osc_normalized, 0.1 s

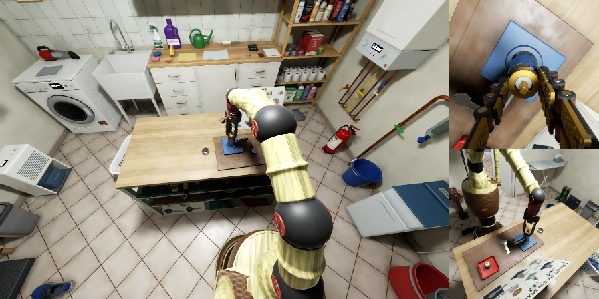R 698 282 1000, 0 0 -100, 57 82 0, 40. Camera 51 209 1736, 57 11 -81, 19 -98 0

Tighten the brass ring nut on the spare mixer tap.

[0.000, 0.000, 0.000, 0.000, 0.000, -0.105, 0.99]
